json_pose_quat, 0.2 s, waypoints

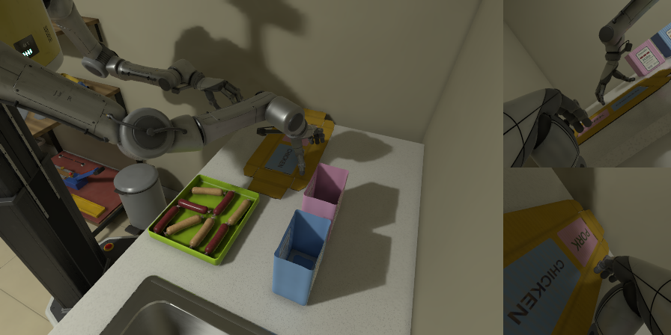R 802 -30 19, 27 -15 -95, 49 87 0, 104, tips 6 -34 119, 25 135 118, 7 135 119, -11 136 115. L 564 241 56, 50 -29 -82, -71 40 -57, 64, tips 12 -11 134, 25 -91 135, 7 -91 135, -11 -92 131. Base. Camera 575 -757 607, 5 77 -64, 100 -8 -1
{"right": {"position": [0.802, -0.030, 0.019], "rotation": [0.150, 0.249, 0.956, -0.041], "gripper": 0.104, "thumb": [0.006, -0.034, 0.119], "index": [0.025, 0.135, 0.118], "middle": [0.007, 0.135, 0.119], "ring": [-0.011, 0.136, 0.115]}, "left": {"position": [0.564, 0.241, 0.056], "rotation": [0.150, -0.480, 0.824, -0.261], "gripper": 0.064, "thumb": [0.012, -0.011, 0.134], "index": [0.025, -0.091, 0.135], "middle": [0.007, -0.091, 0.135], "ring": [-0.011, -0.092, 0.131]}, "base": [0.000, 0.000, 0.000]}

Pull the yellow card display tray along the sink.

{"right": {"position": [0.799, -0.029, 0.001], "rotation": [0.150, 0.248, 0.956, -0.041], "thumb": [0.007, -0.022, 0.127], "index": [0.025, 0.124, 0.127], "middle": [0.007, 0.124, 0.128], "ring": [-0.011, 0.125, 0.124]}, "left": {"position": [0.564, 0.242, 0.055], "thumb": [0.011, -0.011, 0.134], "index": [0.025, -0.090, 0.135]}, "base": [0.000, 0.000, 0.001]}
